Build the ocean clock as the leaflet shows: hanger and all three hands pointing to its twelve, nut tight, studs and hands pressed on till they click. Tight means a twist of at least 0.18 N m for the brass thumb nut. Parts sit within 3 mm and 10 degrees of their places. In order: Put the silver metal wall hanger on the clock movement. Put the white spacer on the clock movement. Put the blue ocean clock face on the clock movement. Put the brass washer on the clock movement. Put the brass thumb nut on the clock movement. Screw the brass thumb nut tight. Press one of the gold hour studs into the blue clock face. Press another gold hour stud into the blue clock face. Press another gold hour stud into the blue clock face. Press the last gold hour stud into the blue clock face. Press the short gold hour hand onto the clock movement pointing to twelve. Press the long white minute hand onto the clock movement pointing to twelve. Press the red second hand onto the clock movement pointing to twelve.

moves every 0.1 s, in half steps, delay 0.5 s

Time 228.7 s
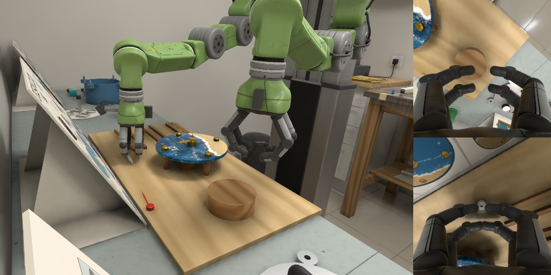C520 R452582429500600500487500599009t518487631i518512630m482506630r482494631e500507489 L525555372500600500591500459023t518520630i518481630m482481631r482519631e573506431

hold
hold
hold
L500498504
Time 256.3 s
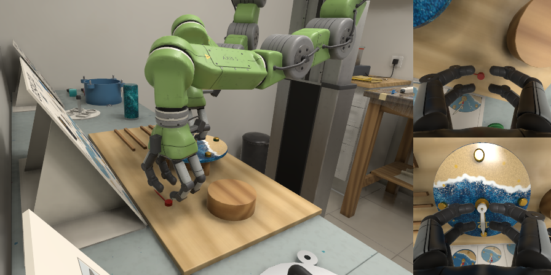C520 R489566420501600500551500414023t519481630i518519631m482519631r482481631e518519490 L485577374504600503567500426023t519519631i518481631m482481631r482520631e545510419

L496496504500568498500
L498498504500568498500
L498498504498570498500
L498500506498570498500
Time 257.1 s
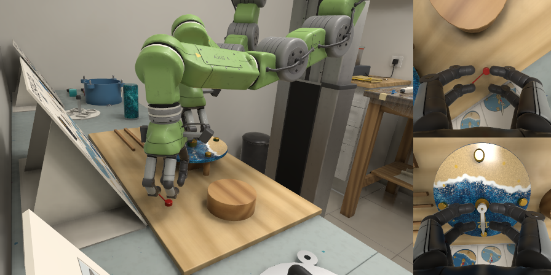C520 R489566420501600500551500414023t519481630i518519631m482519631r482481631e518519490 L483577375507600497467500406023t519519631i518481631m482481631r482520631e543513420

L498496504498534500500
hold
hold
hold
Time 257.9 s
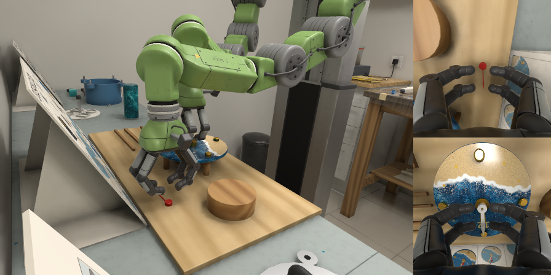C520 R489566420501600500551500414023t519481630i518519631m482519631r482481631e518519490 L481577375505600492416500446023t519519631i518481631m482481631r482520631e543516423

hold
L500514502502494500500
L498530500502490500500
L498532500500492500500
L500526502
hold
L502502502
hold
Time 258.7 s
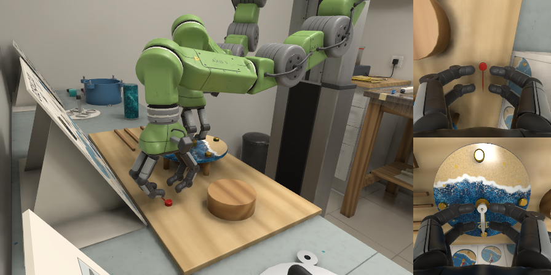C520 R489566420501600500551500414023t519481630i518519631m482519631r482481631e518519490 L481581375505600494419501442023t518519631i518481631m482481631r482520631e543515422

Lt500497500i500503500m500503500r500497500
Lt500495500i500505500m500505500r500495500
Li500505500
Lt500497500i500505500m500505500r500495500
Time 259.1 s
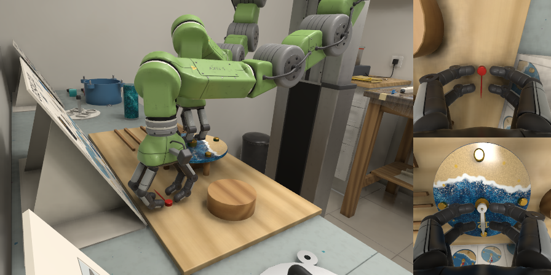C520 R489566420501600500551500414023t519481630i518519631m482519631r482481631e518519490 L481584375505600493419500441023t519519631i518481631m482481630r482519630e542516422

Lt500497500i500505500m500505500r500496500
Li500505500r500496501
Lt500502500i500500499m500504501r500496501
Li500499499m500504500r500495500
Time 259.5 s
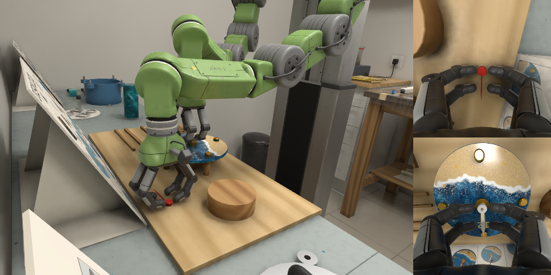C520 R489566420501600500551500414023t519481630i518519631m482519631r482481631e518519490 L481584375505600493419500441013t519515631i518485631m482485630r482515630e542516422

Lm500505500r500495500
Lm500505500r500495500
Lt500498500i500502500m500501500r500499500
Lt500495498i500505498m500503498r500497498
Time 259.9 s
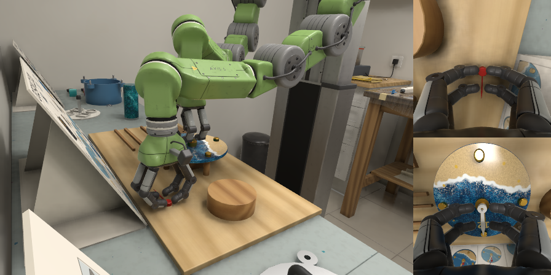C520 R489566420501600500551500414023t519481630i518519631m482519631r482481631e518519490 L481584375505600493419500441011t519515631i518487631m482490631r482510631e542516422

Lt500493497i500508496m500506495r500494495
Li500508496m500507495r500493495
hold
hold
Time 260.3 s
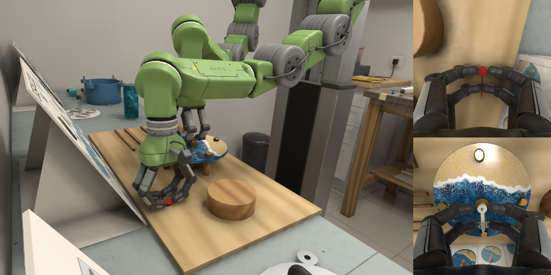C520 R489566420501600500551500414023t519481630i518519631m482519631r482481631e518519490 L481584375505600493419500441013t519515631i518487630m482493631r482507631e542516422

R495480512500502500500 L502494502
R489462525500506500500 L502490502
R475460551500514500500 L500482502
R462464576500520500500 L500476506
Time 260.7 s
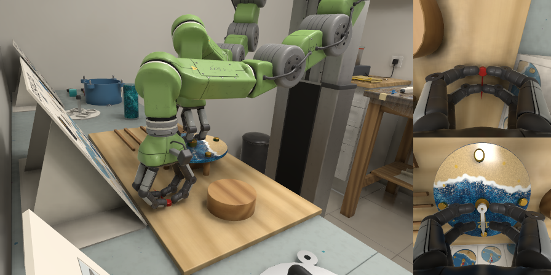C520 R489566420501600500551500414023t519481630i518519631m482519631r482481631e518519490 L481584375505600493419500441010t519513630i518488630m482493630r482507630e542516422

R455470588500524500500e493484552 L501462512500492500500e498496498
R453476590502524500500e497476554 L505450522500480500500e502502508
R453486592502524500500 L506444534500458500500
R453496594502526500500 L507444546500440500500
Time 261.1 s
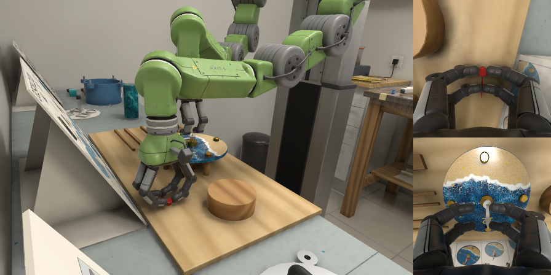C520 R486560426501600500546499411023t519481630i518519631m482520631r482481631e518518493 L481583375505600493419500442010t519513630i518488630m482493630r482507630e542516422

R451500593502526500500 L509444557500430498500
R451500591504524500500 L511450563502428498500
R457500586502522500500 L512462569502428498500
R462500576502520502500 L512474575502426498500
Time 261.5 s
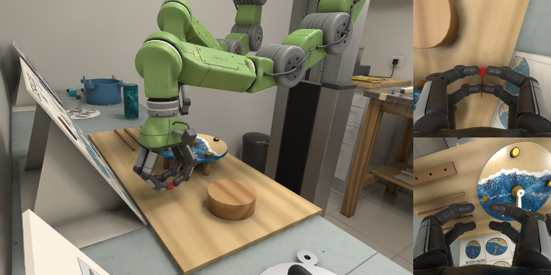C520 R475555447501600499528499404023t519481630i518519631m482520631r482481631e517516506 L481571381506600494434500425010t519513630i518488630m482493630r482507630e544516424

R471500557502514502500 L512488579502426498500
R482500537502508500500 L514496581502428498500
R493500520 L516500579502430498500
L514500575502432500500
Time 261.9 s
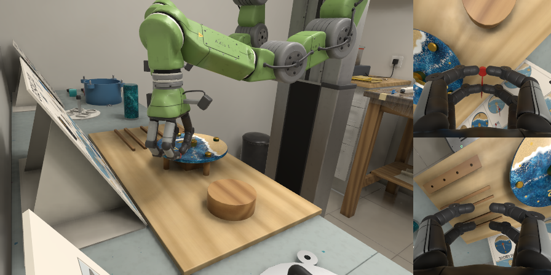C520 R464555466501600499510499401023t519481630i518519631m482520631r482481631e517517516 L483562395508600498482499402010t519513630i518488630m482493630r482507630e546514430

L511500561502450500500
L508500544502470500500
L507500524502486498500
R500500500 L504500508
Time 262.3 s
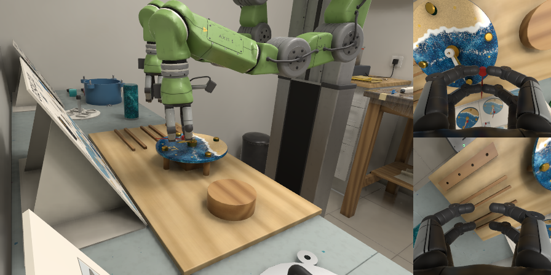C520 R461555473501600499505499400023t519481630i518519631m482520631r482481631e517517519 L486561410508600502529500404010t519513630i518488630m482493630r482507630e551511437

hold
Re508474506
hold
hold
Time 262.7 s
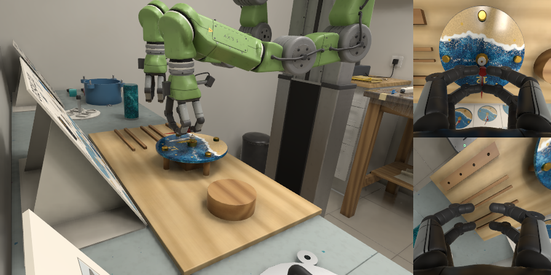C520 R461555473501600500505500400023t519481630i518519631m482520631r482481631e517517519 L487561420507600504553500415010t519513630i518488630m482493630r482507630e555511442

Re508474506
hold
hold
hold
hold
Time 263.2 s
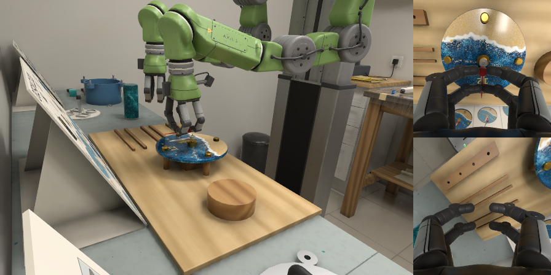C520 R461555473501600500505500400023t519481630i518519631m482520631r482481631e517517519 L487561420507600505553500415010t519513630i518488630m482493630r482507630e555510441

R502498500
L502500500
hold
R502500500 Li500509495m500507496r500493496
hold
L502498500
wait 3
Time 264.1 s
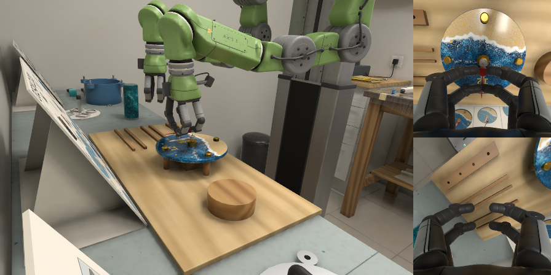C520 R460555472501600500505500400023t519481630i518519631m482520631r482481631e517517519 L487561420507600505553500415010t519513630i518488630m482493630r482507630e555510441

L506500502500498500500
L510500505
L512502507
L512502507
L510502505498498498500
R502498500 L504504502
L502502500500500500500
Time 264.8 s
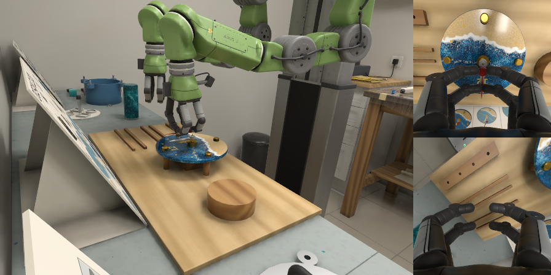C520 R460555472501600500505500400023t519481630i518519631m482520631r482481631e517517519 L488561420507600505554500416010t519513630i518488630m482493630r482507630e556511442

L502502500
hold
L502502502
L502502502
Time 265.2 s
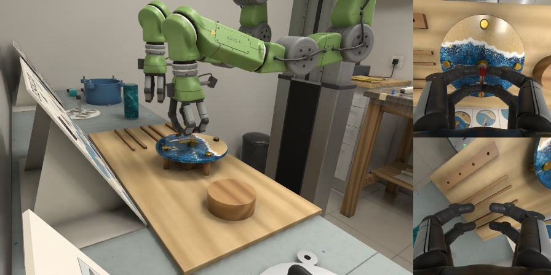C520 R461555472501600500505500400023t519481630i518519631m482520631r482481631e517517519 L489562421508600504555499416010t519513630i518488630m482493630r482507630e557511442

L502502500
L502502500
L502502500
L502502500
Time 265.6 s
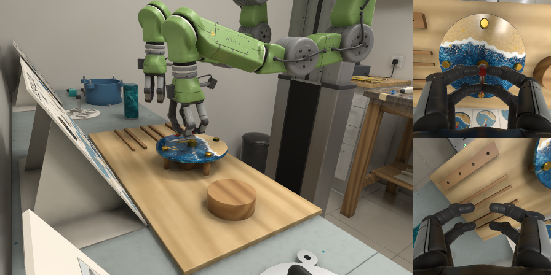C520 R461555472501600500505500400023t519481630i518519631m482520631r482481631e517517519 L489563421508600504554499416010t519513630i518488630m482493630r482507630e557512442

hold
hold
hold
hold
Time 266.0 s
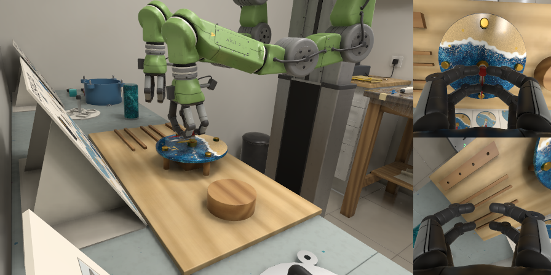C520 R460555472501600500505500400023t519481630i518519631m482520631r482481631e517517519 L489564421508600504554499416010t519513630i518488630m482493630r482507630e557512442

Lt500492495i500514491m500511493r500488493
L502500500t500487492i500520487m500517489r500482488
L502504500i500520486m500517488r500482487
L500506502
L500510502
L502514500
L502516500
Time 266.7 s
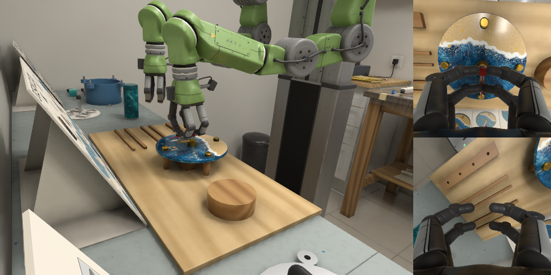C520 R461555472501600500505500400023t519481630i518519631m482520631r482481631e517517519 L490564421508600504554499416010t519513630i518488630m482493630r482507630e557512442

L502518500
L502518500
Li500520489m500518487
L502512500
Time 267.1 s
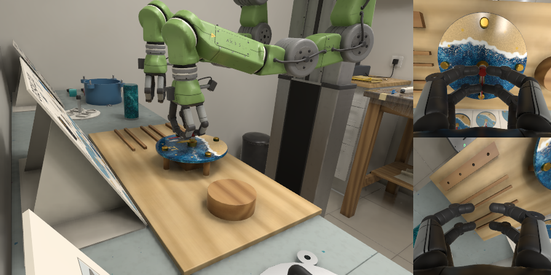C520 R461555472500600500505500400023t519481630i518519631m482520631r482481631e516517519 L489564421507600504554499416010t519513630i518487630m482493630r482507630e557512442

L502508500
L502504500
L502500500
hold
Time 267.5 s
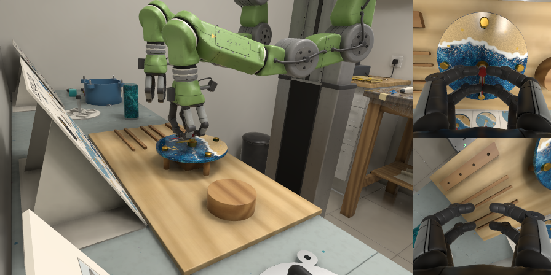C520 R461555472500600500505500400023t519481630i518519631m482520631r482481631e516517519 L490564421507600504554499416010t519513630i518487629m482493630r482507630e557513442

hold
L502498500
hold
hold
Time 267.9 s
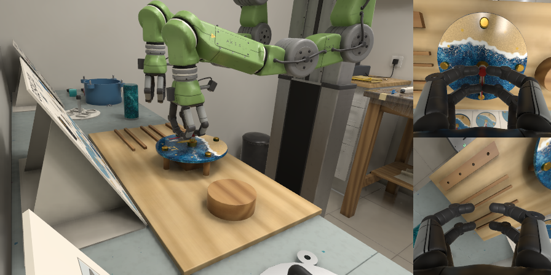C520 R460555472501600500505500400023t519481630i518519631m482520631r482481631e516517519 L490564421508600504554499416009t519513630i518487630m482493630r482507630e557512442

hold
Lt500489493i500517489m500515489r500484489
Lt500495497i500508496m500507496r500493496
Lt500501500i500500501m500500501r500500501
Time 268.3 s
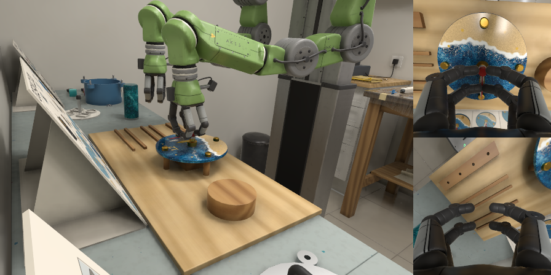C520 R460555472501600500505500400023t519481630i518519631m482520631r482481631e516517519 L490564421508600504554499416009t519513631i518487630m482493630r482507630e557512442

Li500499500m500499500r500501500
L502500500t500502500i500498500m500498500r500502500
Lt500503500i500497500m500497500r500503500
Lt500505500i500495500m500494500r500506500
Lt500506500i500493500m500489500r500510500
Lt500503500i500496500
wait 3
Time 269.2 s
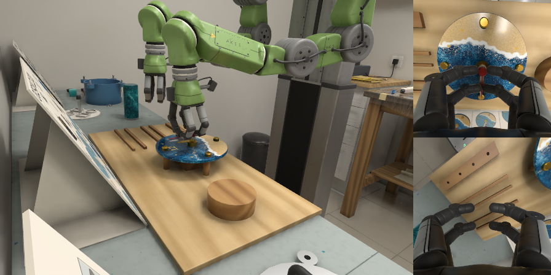C520 R460555472501600500505500400023t519481630i518519631m482520631r482481631e517517519 L490564420508600504554499416014t519515631i518485631m482491631r482510631e557512442

hold
hold
L504478498
L511458491500498500500
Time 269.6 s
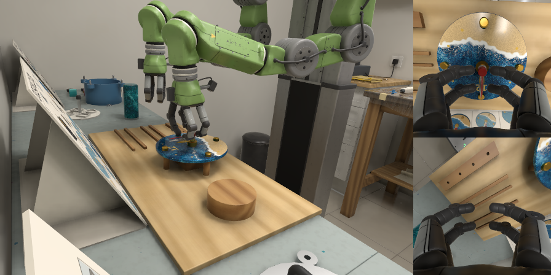C520 R461555472501600500505500400023t519481630i518519631m482520631r482481631e517517519 L490564421508600504554499416023t519519631i518480631m482481631r482519631e557512442

L525446473500490502500
L540442456498480504500
L549444443498474504500
L556454435498474502500
L560470429498474502500
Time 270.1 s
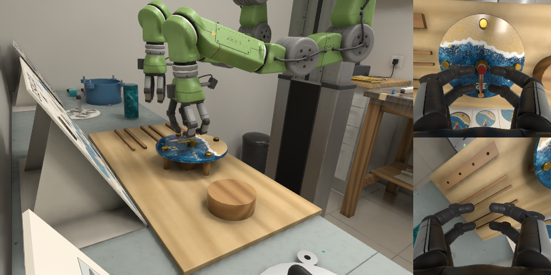C520 R460555472501600500505500400023t519481630i518519631m482520631r482481631e517517519 L491558419507600504556500417023t519519631i518480631m482481631r482519631e558510442

L562484427496474502500
L562494427496474502500
L560498429496474502500e523510485
L558498435496476502500e517512485
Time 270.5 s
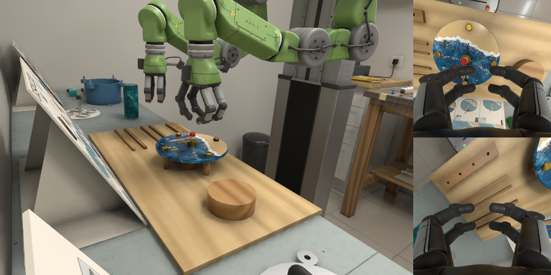C520 R461555472501600500505500400023t519481630i518519631m482520631r482481631e517517519 L502547406503600504570500429023t519519631i518480631m482481631r482519631e565504440

L549498445496480502500
L536498458496486500500
L525500473498494500500
L513500489
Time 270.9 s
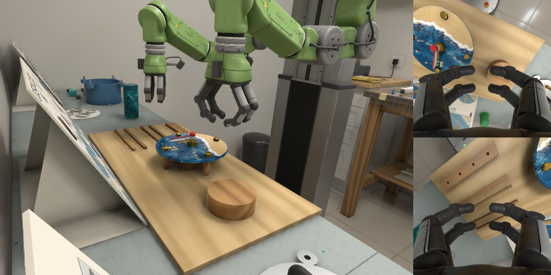C520 R461555472501600500505500400023t519481630i518519631m482520631r482481631e516517519 L513546392500600502582501442023t519519631i518480631m482481631r482519631e571505437

hold
hold
L502498502
hold
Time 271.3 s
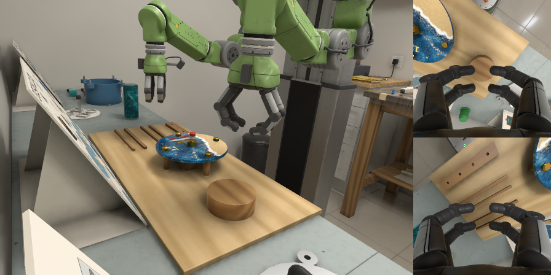C520 R461555472501600500505500400023t519481630i518519631m482520631r482481631e516517519 L522546382499600501587501451023t519519631i518480631m482481631r482519631e573506435

hold
hold
hold
hold
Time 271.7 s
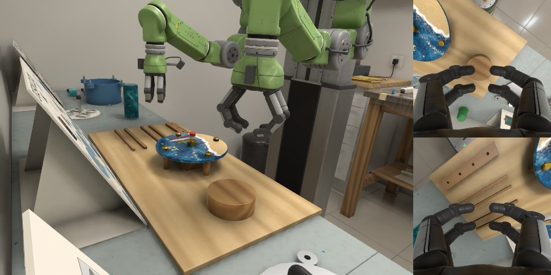C520 R461555472501600500505500400023t519481630i518519631m482520631r482481631e516517519 L522546381499600500587501451023t519519631i518480631m482481631r482519631e574506435

hold
hold
hold
hold
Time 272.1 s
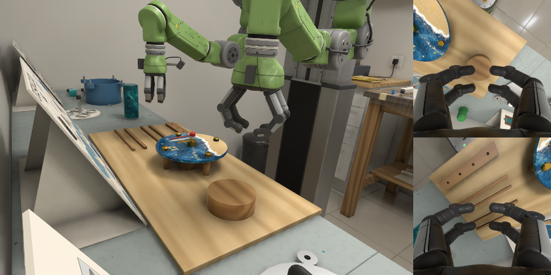C520 R461555472501600500505500400023t519481630i518519631m482520631r482481631e516517519 L522546381499600500587501451023t519519631i518480631m482481631r482519631e574506435

hold
hold
hold
hold
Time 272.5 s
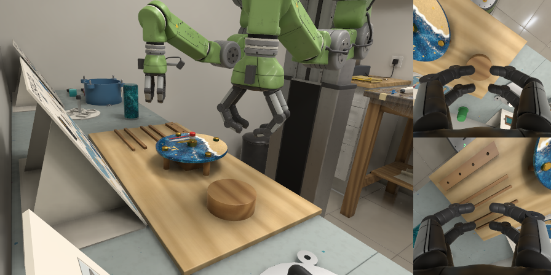C520 R461555472501600500505500400023t519481630i518519631m482520631r482481631e516517519 L522546381499600500587501451023t519519631i518480631m482481631r482519631e574506435

done
